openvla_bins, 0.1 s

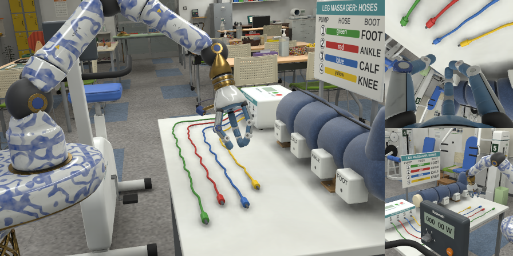R 128 35 1018, 27 95 -13, 84 -17 51, 21, tips 0 -38 147, 7 4 147, -8 4 147. Base. Camera 480, -6 -95 -30

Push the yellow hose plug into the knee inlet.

141 139 136 127 149 128 37 128 128 128 128 128 128 128 128 128 128 128 128
